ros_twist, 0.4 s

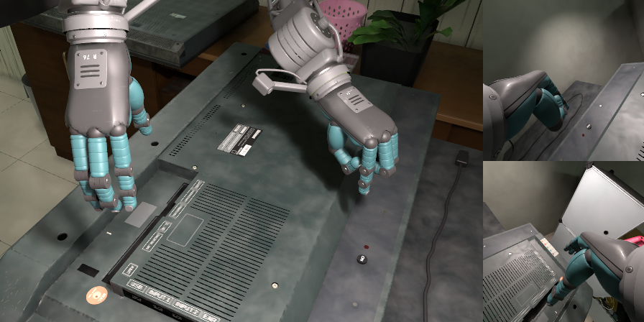R 468 -254 254, 6 15 -99, 41 -90 -11, 96, tips 15 -12 123, 21 106 124, 4 106 125, -13 107 122. L 702 -65 160, 31 -15 -94, -85 40 -34, 0, tips 21 -44 81, 17 -48 124, 6 -44 74, -10 -40 66. Base. Camera 763 -553 595, -35 68 -65, 88 47 0

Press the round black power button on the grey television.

right_twist: {linear: {x: 0.000, y: 0.000, z: 0.000}, angular: {x: 0.00, y: 0.00, z: 0.00}}
right_gripper: {position: 0.096}
right_thumb: {thumb_x: 0.000, thumb_y: 0.000, thumb_z: 0.000}
right_index: {index_x: 0.000, index_y: 0.000, index_z: 0.000}
right_middle: {middle_x: 0.000, middle_y: 0.000, middle_z: 0.000}
right_ring: {ring_x: 0.000, ring_y: 0.000, ring_z: 0.000}
left_twist: {linear: {x: -0.001, y: 0.002, z: 0.003}, angular: {x: 0.00, y: -0.01, z: 0.01}}
left_gripper: {position: 0.000}
left_thumb: {thumb_x: -0.001, thumb_y: 0.000, thumb_z: 0.009}
left_index: {index_x: -0.001, index_y: -0.011, index_z: 0.002}
left_middle: {middle_x: 0.000, middle_y: 0.000, middle_z: 0.005}
left_ring: {ring_x: 0.000, ring_y: 0.000, ring_z: 0.000}
cmd_vel: {linear: {x: 0.000, y: 0.000}, angular: {z: 0.000}}
